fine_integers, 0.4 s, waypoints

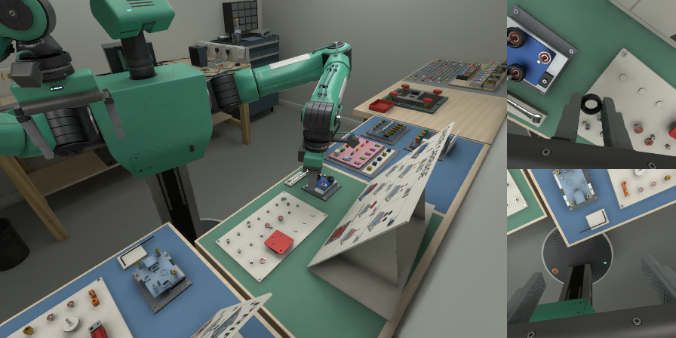R 363 -177 341, 0 0 -100, 0 -100 0, 110. L 473 317 87, 1 0 -100, 63 -78 1, 23. Camera 891 -115 556, -71 40 -58, 52 85 -5
36286,-17701,34100,31408,-10,-44,11000,47269,31674,8701,29529,10508,88,2309

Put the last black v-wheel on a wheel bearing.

36288,-17668,34120,31408,-9,-27,11000,45841,38388,8314,28113,13932,27,0
